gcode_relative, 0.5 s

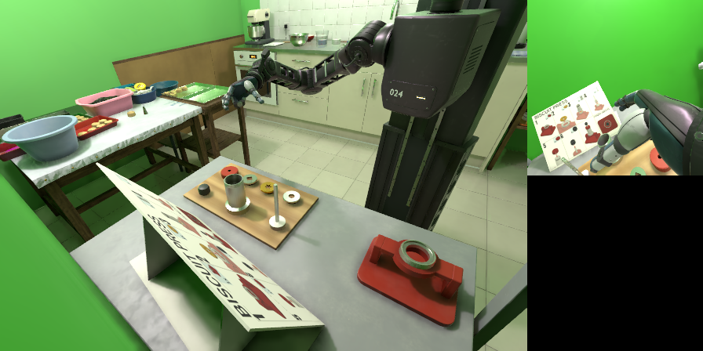R 424 -311 1097, 42 83 -36, 90 -44 2, 81, tips 13 -11 103, 20 89 104, 5 90 105, -9 34 56, -18 33 50. Base. Camera 789 268 1327, -47 -66 -58, -78 62 -7

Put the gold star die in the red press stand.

G91 G1 X21.2 Y97.3 Z-2.2 A-12.4 B-5.7 C19.5 S80.6
